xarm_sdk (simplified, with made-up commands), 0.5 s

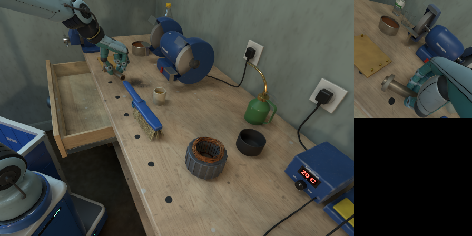R 365 495 946, 0 -1 -100, 53 85 -1, 16, tips 18 35 148, 26 69 149, 7 69 149, -12 51 67, -26 50 61. Camera 815 -197 1378, -18 75 -64, 95 30 9
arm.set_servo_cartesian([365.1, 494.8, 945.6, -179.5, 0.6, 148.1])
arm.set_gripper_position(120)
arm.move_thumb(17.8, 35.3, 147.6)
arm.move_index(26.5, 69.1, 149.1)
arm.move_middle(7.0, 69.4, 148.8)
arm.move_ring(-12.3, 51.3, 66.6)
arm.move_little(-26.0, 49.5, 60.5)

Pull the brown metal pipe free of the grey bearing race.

arm.set_servo_cartesian([355.7, 486.6, 943.6, -179.8, -0.1, 180.1])
arm.set_gripper_position(10)
arm.move_thumb(22.3, 85.4, 122.5)
arm.move_index(23.3, 42.1, 136.4)
arm.move_middle(6.0, 45.4, 135.0)
arm.move_ring(-12.6, 51.7, 66.2)
arm.move_little(-25.5, 49.5, 60.6)
